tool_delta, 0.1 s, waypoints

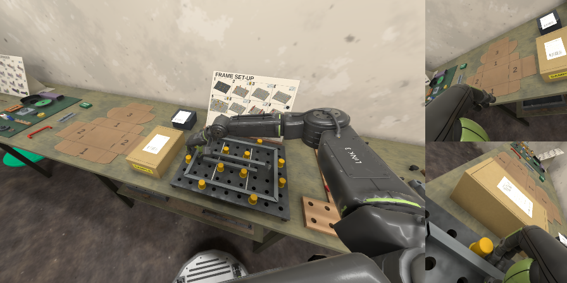R -79 514 427, -3 100 6, -95 -4 31, 10, tips 15 34 124, 24 59 125, 6 60 125, -10 42 56, -22 42 50. L -472 210 120, 0 100 0, 18 0 -98, 96, tips 15 12 123, 21 -106 124, 4 -106 125, -13 -107 122, -28 -104 102. Base. Head -10 45. Camera 1389, 0 71 71, 100 0 0

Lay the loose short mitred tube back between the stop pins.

R500500500500500500501t500498500i500502500m500502500r500499501l501499500 L500500500500500500500 E500500
